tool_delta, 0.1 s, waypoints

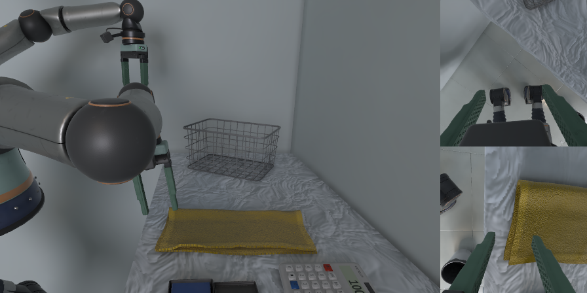R -120 297 588, 17 98 1, 98 -17 6, 52. L -256 89 935, 0 100 0, 76 0 -64, 80. Camera 361, 1 26 96, 100 -3 0

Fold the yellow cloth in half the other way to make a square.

R500501500500500499500
